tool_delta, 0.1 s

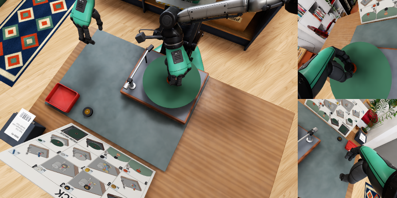R -240 538 437, 0 100 1, -46 0 -89, 52, tips 15 13 125, 24 80 126, 7 80 125, -10 40 66, -21 39 60. L 49 609 279, -3 100 0, -30 -1 95, 24, tips 15 -26 124, 24 -65 125, 6 -65 126, -10 -40 61, -21 -39 55. Base. Camera 1588, -6 95 30, 100 6 0

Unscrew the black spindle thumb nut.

R500500500500500500501t500500500i500500500m500500500r500500500l500500500 L500501500501500443485t502483495i499507498m500510497r500500497l500500499 B500500500
